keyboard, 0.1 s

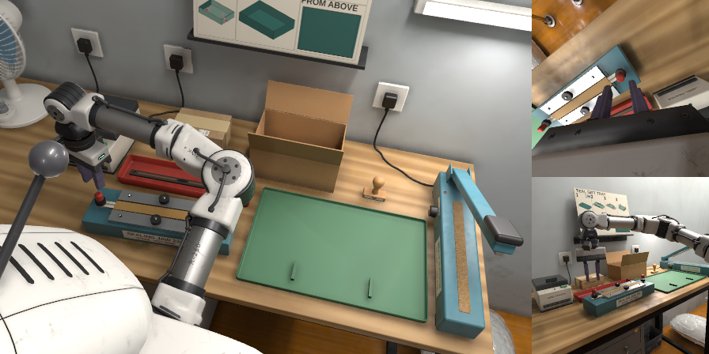R -361 799 700, 0 100 -1, -86 0 51, 30. Base. Camera 945, 4 74 67, 100 -5 0

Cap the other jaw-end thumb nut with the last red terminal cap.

> r12 w1 z30
